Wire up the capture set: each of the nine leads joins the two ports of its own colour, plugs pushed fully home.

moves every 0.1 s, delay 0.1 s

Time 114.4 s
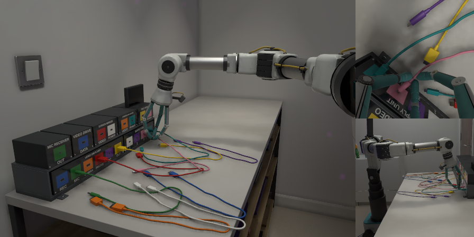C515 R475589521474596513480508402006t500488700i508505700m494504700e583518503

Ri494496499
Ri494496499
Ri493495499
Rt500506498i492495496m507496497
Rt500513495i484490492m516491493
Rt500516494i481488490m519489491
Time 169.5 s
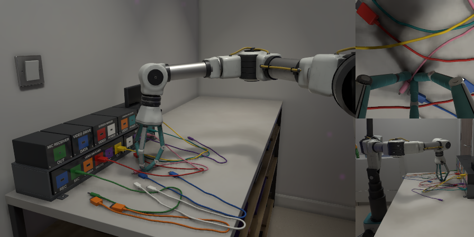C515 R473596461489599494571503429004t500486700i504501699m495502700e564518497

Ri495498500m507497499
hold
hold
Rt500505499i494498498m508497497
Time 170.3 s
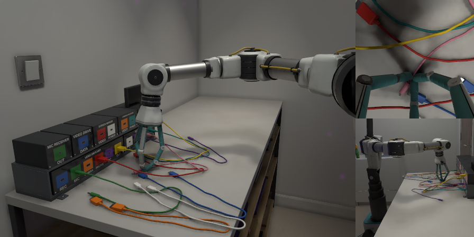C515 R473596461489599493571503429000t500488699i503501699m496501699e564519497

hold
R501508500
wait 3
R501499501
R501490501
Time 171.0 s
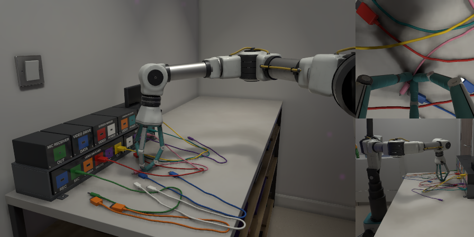C515 R473596461489599494571503429000t500488699i503500699m496501699e564519497

R501480501
R501468499t500516494i479489490m523488489
R502457499500502501500t500510497i486493495m516492494
R502450501500505501500t500508498i488495496m513494495
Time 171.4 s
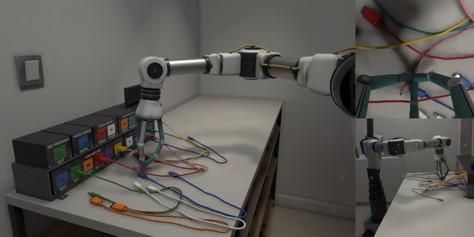C515 R473588461489599494570503429000t500488699i503500699m496501700e565515497

R504445507500511501500
R506444512499517501500
R509452522499521501500e516481504
R510463530499523501500
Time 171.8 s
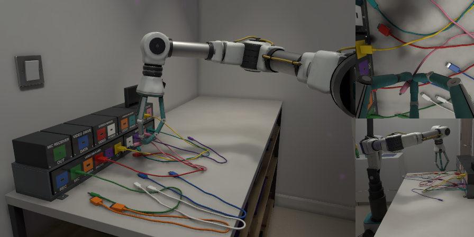C515 R474571464487599495560504420001t500488699i503501699m495502700e567510498

R511475536499524501500
R511484538499524501500
R510490539500523501500
R510492540500523502500
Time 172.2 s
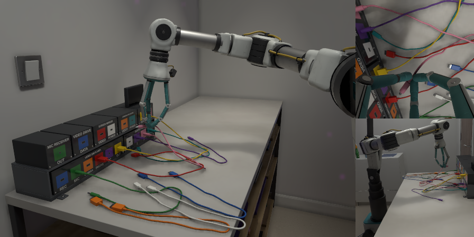C515 R478563477485599497536503407001t500488699i503501699m495502700e573506500

R509494540500523502500
R509496541500524502500
R509497541500524502500
R509498541500524502500
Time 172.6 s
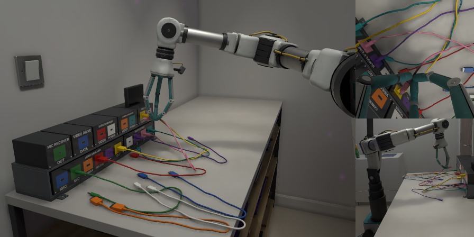C515 R480562492482598501508503400001t500488699i503501699m495502700e580506501

R509498543500523502500t500509497
R509499546499523502500e511499502
R510500551499523502500e510500502
R511501554500522502500
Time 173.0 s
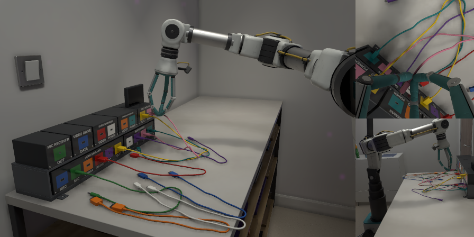C515 R484561510481598506477501403001t500488699i503501699m495502700e585507503

R510505554500516501500
R507508549500510500500
R503512536
R499514522
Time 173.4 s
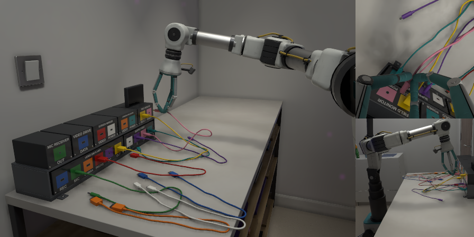C515 R486564527481598508463500407001t500488699i503501699m495502700e586508503

R498511510
R498506503
R500501500501500501500
hold
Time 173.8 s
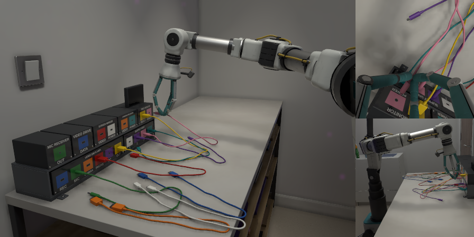C515 R485567530481598508463501407001t500488699i503501699m495502700e585509503

hold
hold
hold
hold
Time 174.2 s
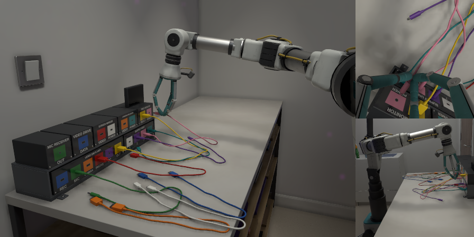C515 R485568530481598509463501407001t500488699i503501699m495502700e586509503

R496498499500501499500
R492498501499501499500
R490498502
R491498502
R493498502
